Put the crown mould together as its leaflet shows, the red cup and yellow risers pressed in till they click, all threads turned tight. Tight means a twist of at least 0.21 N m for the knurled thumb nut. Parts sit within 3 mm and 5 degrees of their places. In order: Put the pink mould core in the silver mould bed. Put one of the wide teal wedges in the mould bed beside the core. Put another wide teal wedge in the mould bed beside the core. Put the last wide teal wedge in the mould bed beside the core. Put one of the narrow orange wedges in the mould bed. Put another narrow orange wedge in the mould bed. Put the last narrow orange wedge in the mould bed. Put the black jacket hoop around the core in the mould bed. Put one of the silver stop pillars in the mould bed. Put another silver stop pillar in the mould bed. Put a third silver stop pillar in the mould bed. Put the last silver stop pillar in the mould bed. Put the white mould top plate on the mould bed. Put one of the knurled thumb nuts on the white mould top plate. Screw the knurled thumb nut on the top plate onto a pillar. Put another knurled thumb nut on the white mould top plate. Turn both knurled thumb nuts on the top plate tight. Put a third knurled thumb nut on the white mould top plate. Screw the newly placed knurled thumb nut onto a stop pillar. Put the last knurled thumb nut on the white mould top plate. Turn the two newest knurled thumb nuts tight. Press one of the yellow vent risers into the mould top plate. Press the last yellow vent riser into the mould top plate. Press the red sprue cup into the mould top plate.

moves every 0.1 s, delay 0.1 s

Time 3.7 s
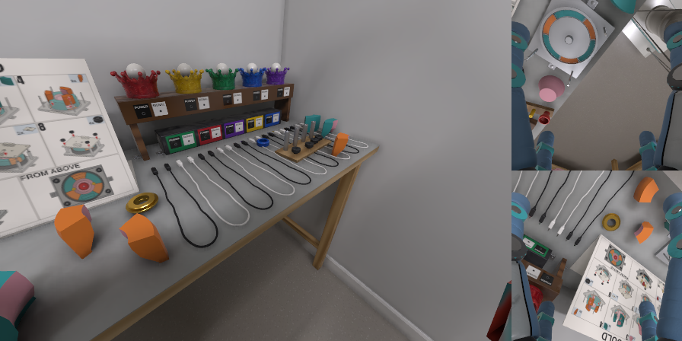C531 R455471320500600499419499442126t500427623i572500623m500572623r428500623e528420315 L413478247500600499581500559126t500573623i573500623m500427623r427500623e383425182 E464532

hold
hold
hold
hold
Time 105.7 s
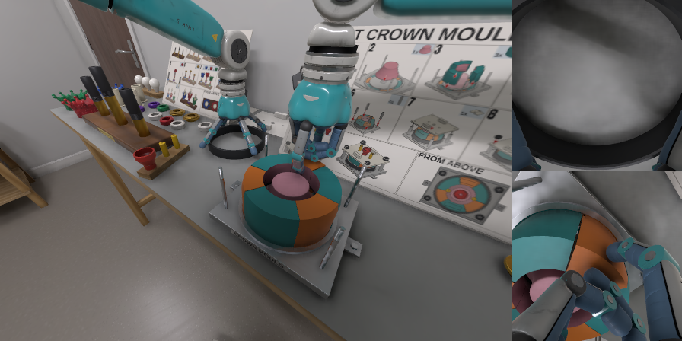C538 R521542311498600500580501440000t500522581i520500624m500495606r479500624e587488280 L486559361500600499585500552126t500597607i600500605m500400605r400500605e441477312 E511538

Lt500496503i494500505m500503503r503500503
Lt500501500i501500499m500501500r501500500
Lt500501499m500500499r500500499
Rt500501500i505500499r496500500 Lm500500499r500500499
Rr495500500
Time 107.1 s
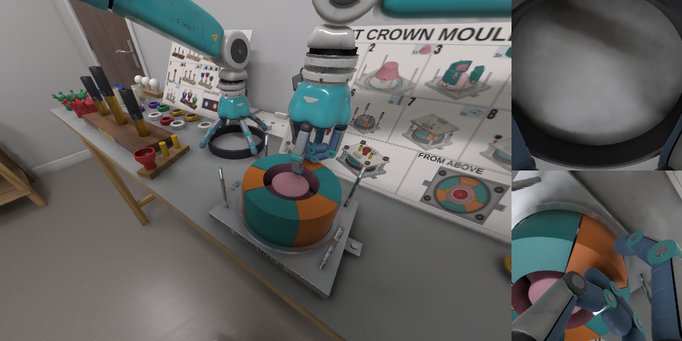C538 R521542311498600500580501440000t500522581i529500624m500495606r477500624e587488280 L486559361500600499585500552126t500597606i597500607m500401606r401500606e441477312 E511538

Rr499500500
hold
R500497499t500501503m500493495r497500500 Lt500496503i495500503m500504503r504500503
R500489499i501500499r498500499 Lt500488509i487500509m500513509r513500509
R503481498t500501504 Li487500509
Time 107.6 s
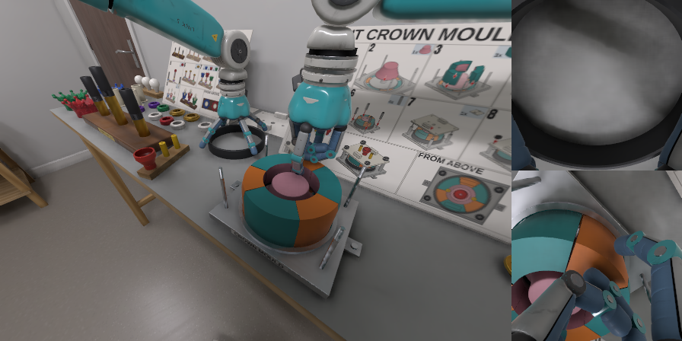C538 R521542311499600500580501440000t500522581i529500624m500495606r477500624e588487280 L486559361500600499585500552126t500595607i594500609m500403607r403500607e441477312 E511538

R512479491500503500500 Lt500491507i501500500m500512508r512500508
R524481484500508500500i501500500m500493494r499500500 Lt500498501i496500502m500502501r502500501
R535484477500514500500t500501501 Lt500491505i483500509m500513508r513500508
R541487473500520500500 Lt500482508i467500513m500526511r526500511
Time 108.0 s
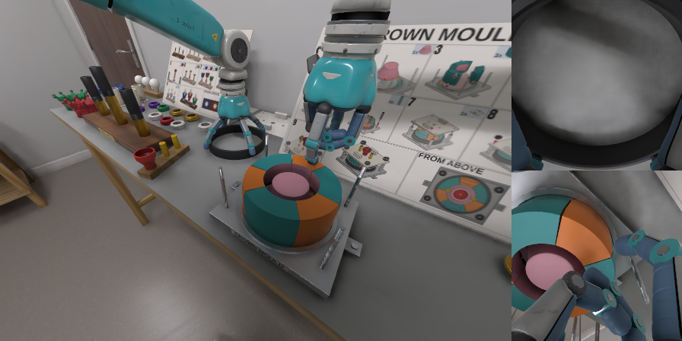C538 R529534307498600500575501434000t500522582i529500623m500495606r476500623e599484277 L486559361500600499585500552126t500589613i590500612m500411613r411500613e441477312 E511538

R544489472499523500500 Lt500480510i466500513m500532513r531500513
R545489471499523500500 Lt500481509r531500512
R545490471499523499500t500501502
R545490471499523499500 L499499498
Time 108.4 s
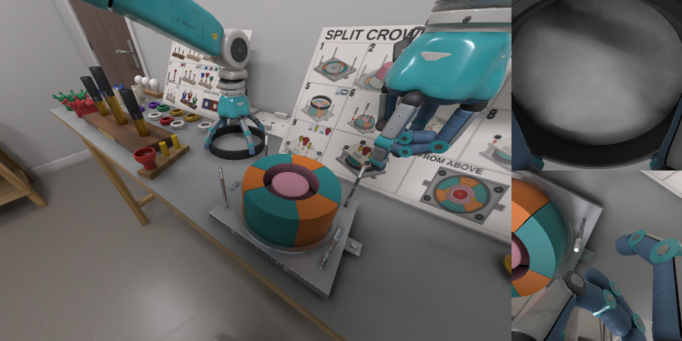C538 R548529295499600500548501412000t500522581i530500623m500495605r475500623e618482264 L486559361500600499585500552126t500587614i587500614m500413614r412500614e441477312 E511538

R544491472499523499500t500501503 L499490498
R544492472500523499500 L500478498500499500500
R543492472500520500500t500502504 L502461496500497500500
R539493473499516500500 L504451491500495500500e489464502
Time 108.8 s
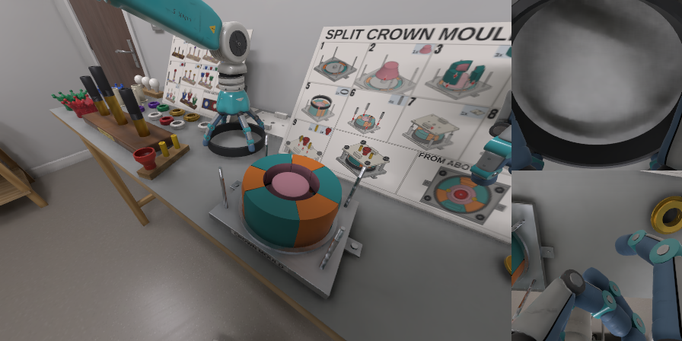C538 R568526282500600500515500401000t500522581i530500623m500494605r475500623e634477245 L486553360500600499585500553126t500587614i587500614m500413614r413500614e438470313 E511538

R530495479499510499500t500501502 L507449484500494500500e489461500
R520497486500504499500t500501501 L510454475500493500500e489462498
R510498493500501500500 L515463466500492500500e493465496
L518472458499492500500
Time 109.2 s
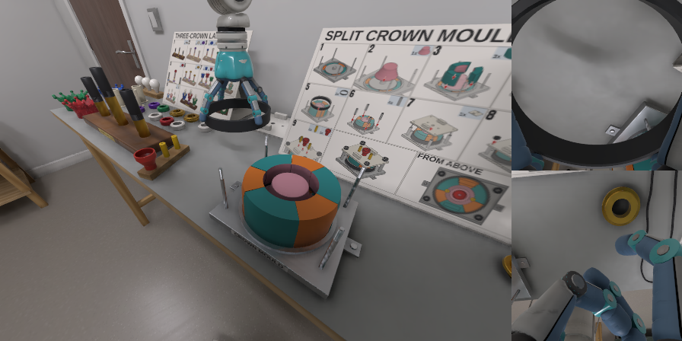C538 R580525275500600500502500400000t500522581i530500623m500495605r475500623e640473233 L490533352500600500579500561126t500587614i587500614m500413614r413500614e434454312 E511538

Rt500501502 L520482452499492500500
L522489450500492500500
Rt500501503 L522495450500492500500
L522499449500492500500
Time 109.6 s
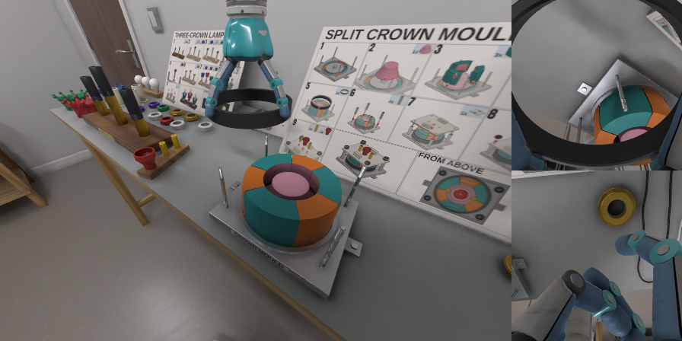C538 R580524275500600500502500400000t500522581i530500623m500495605r475500623e640472233 L499526331500600500571500570126t500587614i587500614m500413614r413500614e436445310 E511538

Rt500502504 L522503449499492499500
L521507450499492499500
Rt500501502 L520512453500493500500t500481508i467501511m501529511r529501511
Rt500501501 L518516458500495500500i467501511m501529511r529501511
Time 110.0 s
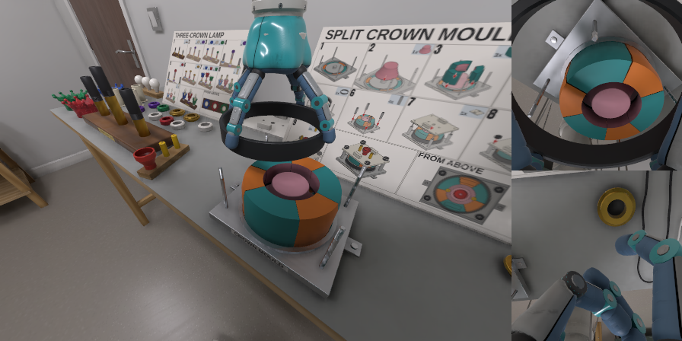C538 R580524275500600500502500400000t500522582i530500623m500495606r475500623e640472233 L508528309501600499562500578126t500587614i587500614m500413614r413500614e445442308 E511538

Rm500493495 L513518472499497500500i467501511m501529511r529501511e523505496
L506517486i468501512r530501512e515506498
Rt500501502m500493495 L502510495i468501512r530501512e506505500
Li468501512r530501512e501504501
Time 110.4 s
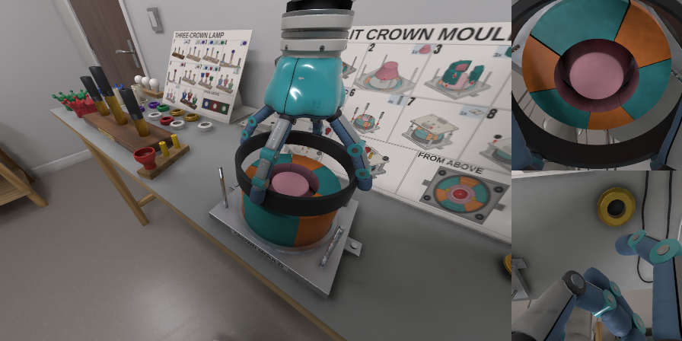C538 R580524275500600500502500400000t500522581i530500623m500495606r475500623e640472233 L513536299500600499559501581126t500586614i587500614m500413614r412500613e452444307 E511538

R500499499t500501503m500493494 Li468501512r529501512
Li467501512r529501512
Rt500493519i491500500m500511511r504500500 L499499500i467501512r529501512
Rt500465539m500523516 L498500501i467501512r530501512
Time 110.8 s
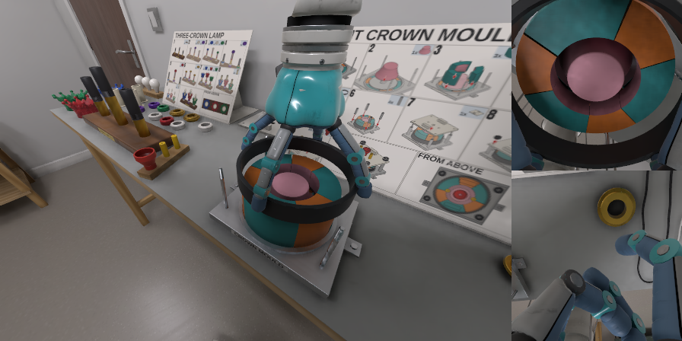C538 R580524275500600500502500400000t500522581i530500623m500495605r475500623e640472233 L513537299500600499559501581126t500586614i587500614m500413614r412500613e452445307 E511538

Rt500464538m500524515 L498501502500499500500i467501512r530501512
Rt500465530m500516508 L499502501i467502512r530502512
Rt500479511 L499502500i467502512r529502512
L500504499i467502512r529502512
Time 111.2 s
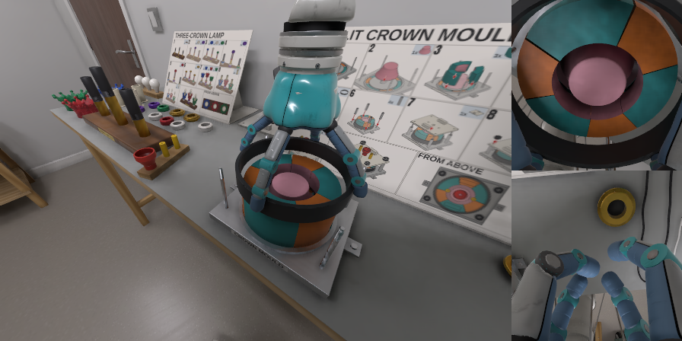C538 R580524275500600500502500400018t500487620i521500623m500518622r479500623e640472233 L512538300500600499558501581126t500586614i587500614m500413614r412500613e452446307 E511538

L500507499i467502512r529502512
L500511500i467502512r529502512
L500513500i467502512r529502512
L500514499i467502512r529502512
